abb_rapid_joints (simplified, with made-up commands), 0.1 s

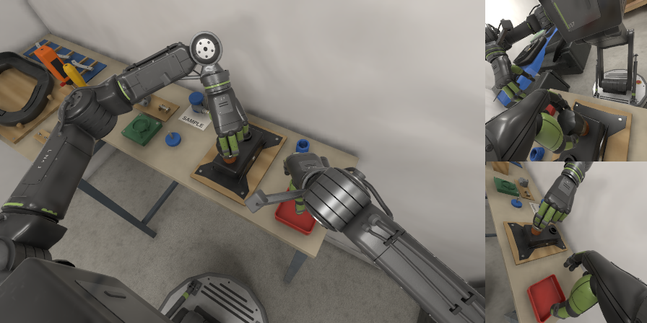R joints 107 52 -91 123 82 -66 41, 434 -114 156, 1 0 -100, 82 57 0, 76, tips 15 1 125, 24 93 126, 6 92 125, -10 40 66, -21 39 59. L joints 91 26 -76 69 123 -100 -81, 480 92 136, 0 0 -100, 65 76 0, 45, tips 15 -15 125, 24 -76 126, 6 -75 125, -10 -40 66, -21 -39 59. Torso joints 349. Base. Camera 200 -170 664, 41 32 -85, 50 -86 -8
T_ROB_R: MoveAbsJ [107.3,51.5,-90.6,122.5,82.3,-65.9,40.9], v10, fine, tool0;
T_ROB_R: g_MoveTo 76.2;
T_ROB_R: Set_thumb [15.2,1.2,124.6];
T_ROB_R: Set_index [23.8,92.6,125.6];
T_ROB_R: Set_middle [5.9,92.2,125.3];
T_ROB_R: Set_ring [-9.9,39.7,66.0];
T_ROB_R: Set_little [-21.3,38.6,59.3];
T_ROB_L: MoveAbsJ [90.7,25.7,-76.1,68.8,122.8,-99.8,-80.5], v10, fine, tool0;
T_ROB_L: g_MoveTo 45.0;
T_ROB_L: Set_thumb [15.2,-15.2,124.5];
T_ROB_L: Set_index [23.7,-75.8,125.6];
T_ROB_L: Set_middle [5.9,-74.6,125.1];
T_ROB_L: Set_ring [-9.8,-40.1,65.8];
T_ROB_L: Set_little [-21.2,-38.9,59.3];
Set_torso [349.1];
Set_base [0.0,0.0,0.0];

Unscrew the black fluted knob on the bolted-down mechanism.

T_ROB_R: g_MoveTo 76.0;
T_ROB_R: Set_thumb [15.3,0.9,124.8];
T_ROB_R: Set_index [23.7,92.8,125.6];
T_ROB_R: Set_middle [6.0,92.2,125.3];
T_ROB_R: Set_ring [-10.0,39.8,65.8];
T_ROB_R: Set_little [-21.1,38.6,59.2];
T_ROB_L: MoveAbsJ [90.7,25.8,-76.1,68.8,122.8,-99.7,-80.5], v10, fine, tool0;
T_ROB_L: g_MoveTo 27.9;
T_ROB_L: Set_thumb [18.2,-53.1,113.0];
T_ROB_L: Set_index [21.8,-57.2,120.7];
T_ROB_L: Set_middle [5.9,-57.2,118.6];
T_ROB_L: Set_ring [-9.8,-40.1,63.2];
T_ROB_L: Set_little [-20.5,-38.9,56.7];
Set_base [0.1,0.0,0.0];
